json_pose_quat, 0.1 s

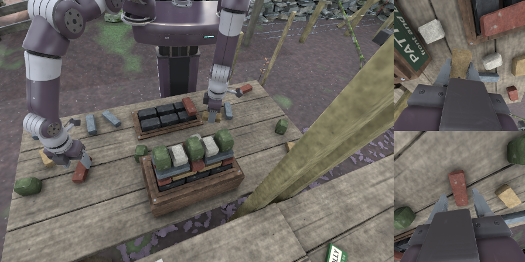R 474 -471 857, 0 0 -100, -19 -98 0, 61. L 361 58 896, 0 1 -100, -94 34 0, 39. Base. Camera 878 -183 1513, -58 20 -79, 23 97 8
{"right": {"position": [0.474, -0.471, 0.857], "rotation": [0.001, -0.995, 0.097, 0.001], "gripper": 0.061}, "left": {"position": [0.361, 0.058, 0.896], "rotation": [0.003, -0.572, 0.820, 0.004], "gripper": 0.039}, "base": [0.000, 0.000, 0.000]}

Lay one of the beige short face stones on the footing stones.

{"right": {"position": [0.475, -0.471, 0.857]}, "left": {"position": [0.335, 0.015, 0.901], "rotation": [-0.001, -0.636, 0.771, 0.005], "gripper": 0.030}}
